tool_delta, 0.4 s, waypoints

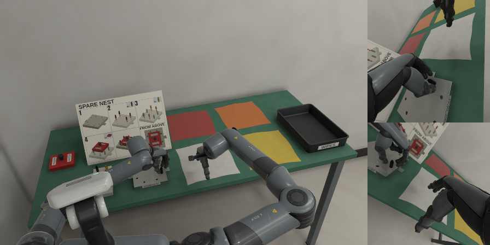R 38 858 887, 0 100 0, -19 0 98, 96, tips 17 -13 122, 29 106 123, 6 107 125, -18 107 121. L -151 905 940, 0 100 0, -52 0 -85, 25, tips 17 -26 123, 25 -68 125, 6 -68 124, -13 -41 66. Base. Camera 1778, -3 58 82, 100 6 0

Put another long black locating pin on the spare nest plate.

R500500500500500501500 L498503465500501499501t500500500i500500500m500500500r500500500
